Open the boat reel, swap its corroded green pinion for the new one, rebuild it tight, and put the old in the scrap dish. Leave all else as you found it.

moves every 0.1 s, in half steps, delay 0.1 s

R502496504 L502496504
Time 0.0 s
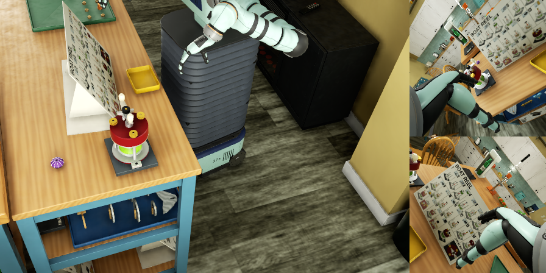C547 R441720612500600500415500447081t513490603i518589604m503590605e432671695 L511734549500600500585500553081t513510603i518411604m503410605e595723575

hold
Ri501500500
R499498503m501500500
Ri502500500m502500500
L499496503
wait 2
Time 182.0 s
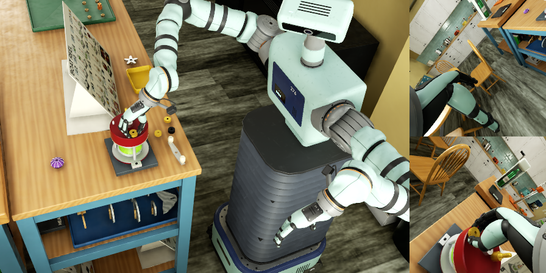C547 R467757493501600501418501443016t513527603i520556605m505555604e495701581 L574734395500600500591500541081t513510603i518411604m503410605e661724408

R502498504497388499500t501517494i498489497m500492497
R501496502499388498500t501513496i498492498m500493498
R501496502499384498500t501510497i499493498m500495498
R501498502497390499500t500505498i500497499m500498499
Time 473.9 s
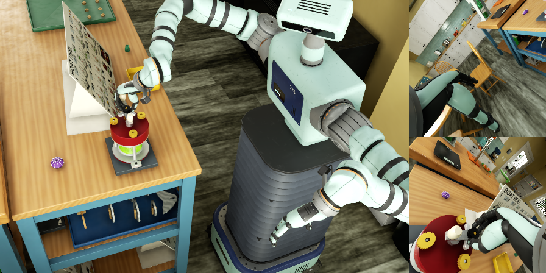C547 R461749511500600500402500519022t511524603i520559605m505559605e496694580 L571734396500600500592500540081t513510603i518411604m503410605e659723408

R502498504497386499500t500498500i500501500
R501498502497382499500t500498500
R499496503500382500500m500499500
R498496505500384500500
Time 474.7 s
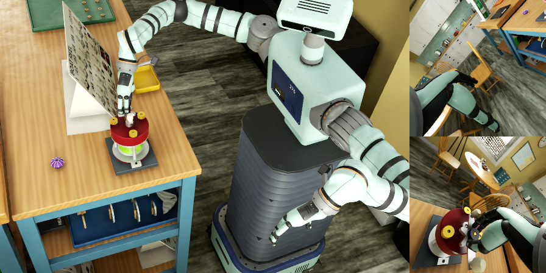C547 R460749511500600500496500400023t512522604i520557606m505558605e494715597 L571734396500600500592500540081t513510603i518411604m503410605e659723408

R503498501500488500500t501508498i499496499m500496499
R504498503500546500500t502517494i498492497m500492497
R505496504500586500500t503527490i498487496m499487495
R504496503500606500500i498488496m499488495
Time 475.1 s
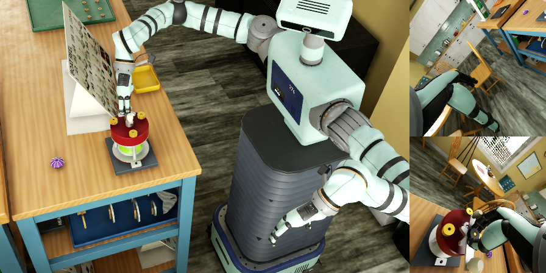C547 R460750511501600501472501404017t512526603i520554605m505556605e495713600 L571734396500600500592500540081t513510603i518411604m503410605e659723408

R503496501500614500500i498487496m499487495e507438492
R503496501500616500500m500487495
R503496501501618502500t503522491i499488496
R503496501501618502500t503519492i499489496m500488495
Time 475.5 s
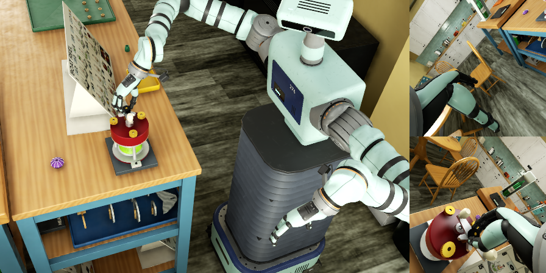C547 R460750511502600500408501460016t512527604i520555605m505556605e496700594 L571734396500600500592500540081t513510603i518411604m503410605e659723408

R503496501501618502500t502516494i499490497m500491497
R503496501501614502500t501511497i499494499m500493498
R503496501502598504500t500504499i500498499m500498499
R504494503504570503500t499500500i499500500m500501500
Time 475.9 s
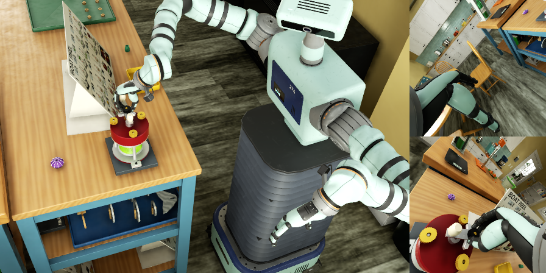C547 R460750510500600499409501541017t512526604i520555605m505557605e498691574 L571734395500600500592500540081t513510603i518411604m503410605e659723408

R502496504503512501500t500499500i500501500
R503496505500454500500t500498500i500501500m500501500
R504496507500416500500t500498500i500502500m500502500
R501498506500394500500t500498500
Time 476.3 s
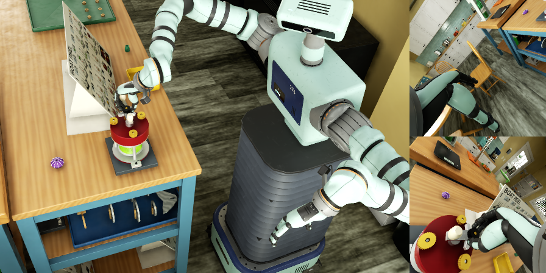C547 R461749511500600500402500519022t512524604i520558605m505559605e496693580 L571734396500600500592500540081t513510603i518411604m503410605e659723408

R500498504499384498500
R501498502499382498500m500500499
R499498503498384501500t500498500m500498500
R500498504498384501500t500497500m500499500
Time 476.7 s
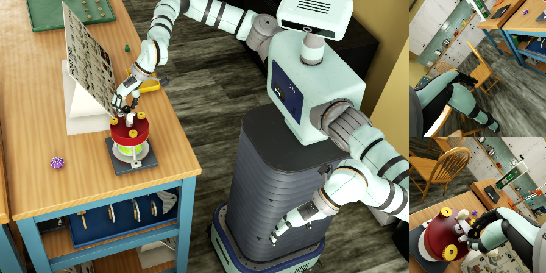C547 R461750511500600501424501435024t512523604i520559605m505560605e496705598 L571734396500600500592500540081t513510603i518411604m503410605e659723408

R498496505497384499500
R497496504497386499500t501501501i500497500m500501500
R498498501497404499500t501502500i500498500m500499500
R500498500499426498500t501511498i499494499m500495499
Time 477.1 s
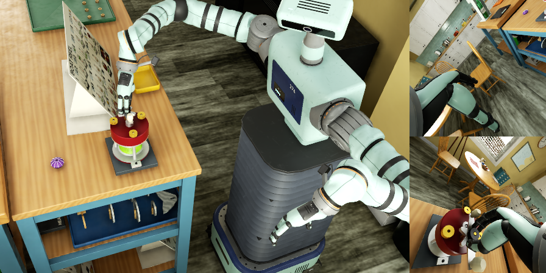C547 R460749511500600500488500401025t512521604i520558605m505560605e495713600 L571734396500600500592500540081t513510603i518411604m503410605e659723408

R503498501499458498500t502520494i499490497m500489497
Rt503524490i498487495m500487495
Ri499489496
R503496501501500502500t502524490i498488496m500488495
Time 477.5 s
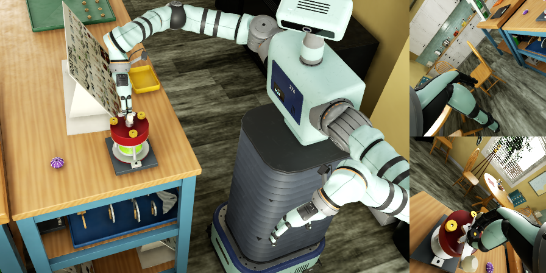C547 R460750511501600500514500401016t513526603i520554604m505556604e493717594 L571734396500600500592500540081t513510603i518411604m503410605e659723408

hold
R503496501500504500500t503526489i498487496m499486495
R503496501500530500500t503525489i498488496m499487495
R501496502500560500500t502523491i499490497m499489496
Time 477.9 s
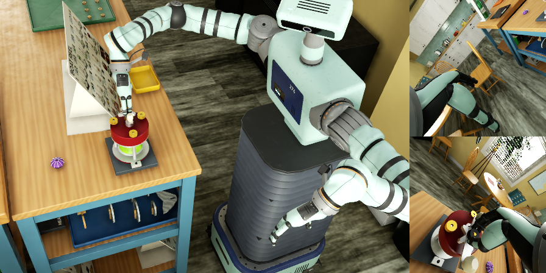C547 R460750511500600500505500400016t513526604i520553605m505555605e494716596 L571734396500600500592500540081t513510603i518411604m503410605e659723408

R502496504500588500500t502519493i499492498m500491497
R504498503500606500500t501515495i499494498m500493497
R504498500500614500500t501512496i499495498m500494497
R504498500500616500500t502509498i499496499m500495498
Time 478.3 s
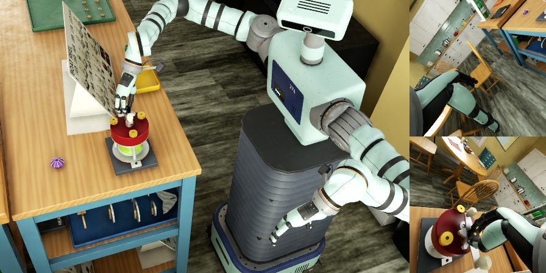C547 R460750511501600501434501425017t512526603i520554605m505557605e496706600 L572734396500600500592500540081t513510603i518411604m503410605e659723408

R503498501501616502500m500494498e498446440
R503498501501618502500t503514495i498493498m500491497
R503498501501618502500t504518493i498490497m499489496
R501498502501614502500t503514495i498493498m499492497
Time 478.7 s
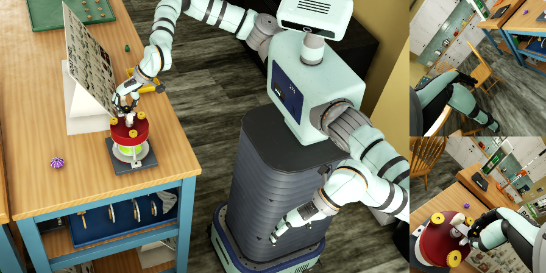C547 R461750511501600499400501493017t511527603i520555605m505557605e496697589 L571734396500600500592500540081t513510603i518411604m503410605e659723408

R501496502503596501500t501504499i500498499m500497499
R502496504503568501500t501499500i500501500m501501500
R503496505501512502500t502498500i500502500m501502500
R503496505500456500500t503497500i500502500m500502500
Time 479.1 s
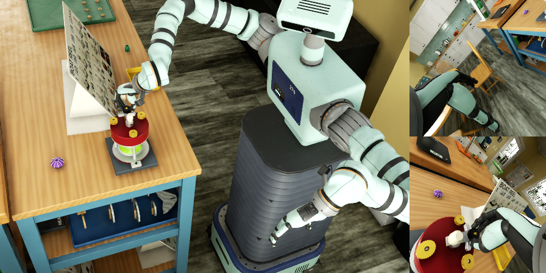C547 R460750510499600500412500547020t510525603i521557605m506558605e498689571 L571734395500600500592500540081t513510603i518411604m503410605e659723408

R501498506501416497500i500502500m500502500
R503498505500394500500
R502498504498386501500
R500496504500382500500t500497501i499500500m500499500
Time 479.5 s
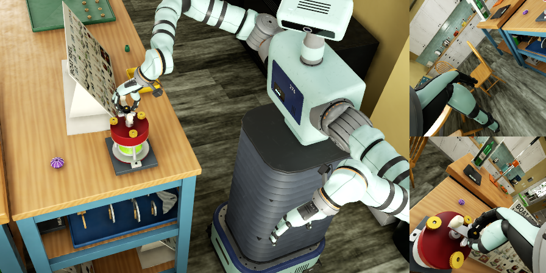C547 R461750511500600500403500475024t512523603i521559605m505560605e496699591 L571734396500600500592500540081t513510603i518411604m503410605e659723408

R500496504500382500500t501497501
R499498503499382498500t501497501
R497498504497384499500
R497496504497388499500t501502500i500498500m500498500
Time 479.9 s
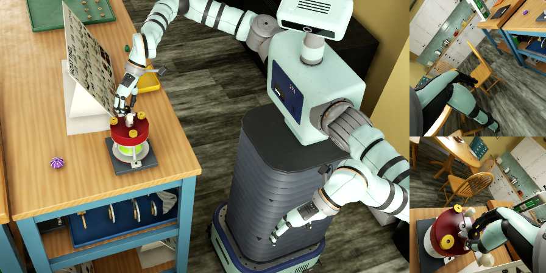C547 R460750511500600501459501409026t512520604i520559605m505559605e496710601 L571734396500600500592500540081t513510603i518411604m503410605e659723408

R498496501497404499500t500504500i500496500m500496500
R500498500497430499500m500496500
R503498501498488501500t501508498i499497499m500496499
R504496503500546500500t502521493i499491497m499491496e507476521
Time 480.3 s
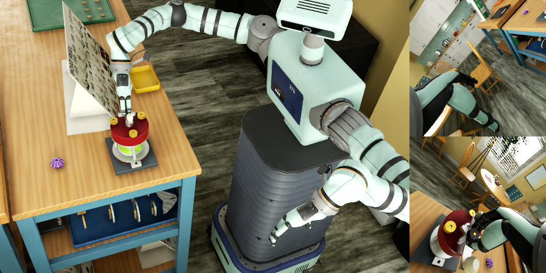C547 R460750511500600500504500400020t513523604i520555605m505556605e494715596 L571734395500600500592500540081t513510603i518411604m503410605e659723408

R505496504502584499500t504531486i498486495m499486494
R504496503500606500500t505532484i498485494m499484492
R503496501498616501500t507532484i497484494m500483492
R503496501500618500500t509528487i497486495
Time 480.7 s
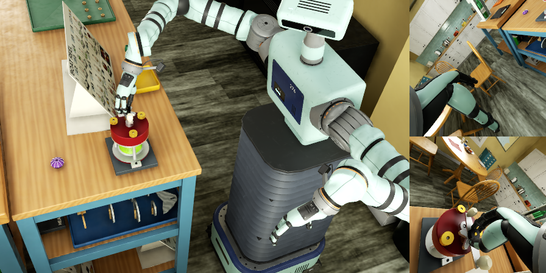C547 R461750511501600500435501424014t507528603i521553604m505557605e496705600 L572734396500600500592500540081t513510603i518411604m503410605e659723408

R501496502500618500500t511524490i497489497m499486495
R499496503501618502500t513518494i497492498m498488496
R501496502501618502500t516512497i498495499m498492498
R504496503501614502500t512507499i499497499m499495498
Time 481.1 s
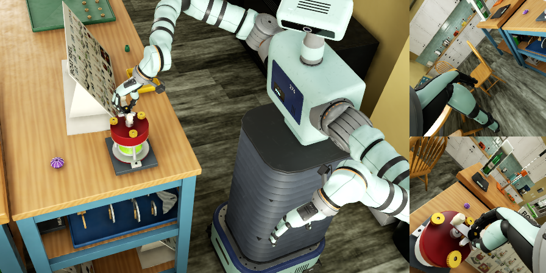C547 R460750511501600499400501504013t503529602i521554605m505555605e496694584 L571734396500600500592500540081t513510603i518411604m503410605e659723408

R504494500503598501500t504502500i499498499m501499499
R504494498503572501500t500499500i499498499m501502500
R503494496503520501500t500497500i500499499m501504501
R503496496502468499500t501497501i500500499m500504501
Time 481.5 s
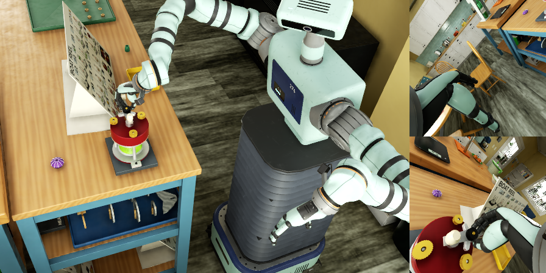C547 R460750511499600500413500550016t502527602i521556605m506556605e499689571 L571734396500600500592500540081t513510603i518411604m503410605e659723408

R504498503499424498500t501497500i500501500m500504500
R504498507499396498500t500496500i500502500m500504500
R502498508500386500500
R500498504500384500500t500498500i500501500
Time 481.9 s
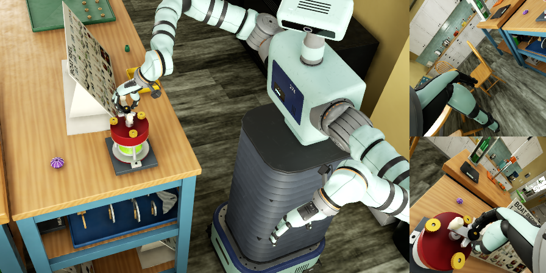C547 R461750511500600500402500481023t503524602i521558605m506561605e496698589 L571734396500600500592500540081t513510603i518411604m503410605e659723408

R501498502499382498500m500499500
R499498503497386499500t510500502i499499500m500498500
R497496504496412500500t510502502i499496500m500495500
R499496503497444499500e499516507
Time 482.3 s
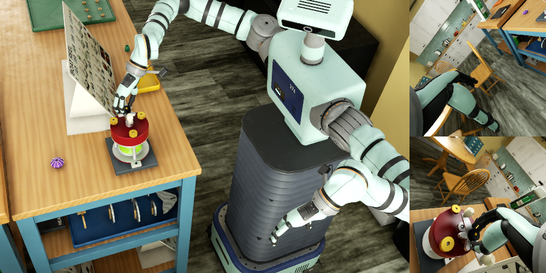C547 R460749511500600500446500416023t510523604i520557605m506560605e496707601 L571734396500600500592500540081t513510603i518411604m503410605e659723408

R501498502499492498500t503499500m500495500
R503498501500540500500t501500500i500501500m499500500
R504498503502580499500t502514496i499495499m499495498
R504498503500602500500t503528489i498488496m499488495
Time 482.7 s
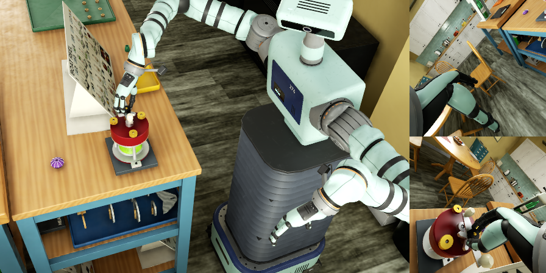C547 R461750511501600500428501430019t513525604i520556605m505558605e496703599 L571734396500600500592500540081t513510603i518411604m503410605e659723408

R501496502499592503500t505534483i497482494m499482492
R499496503499568503500
R498494505500538500500t510532483i497483493m499480491
Rt513531485i497486495m500481492
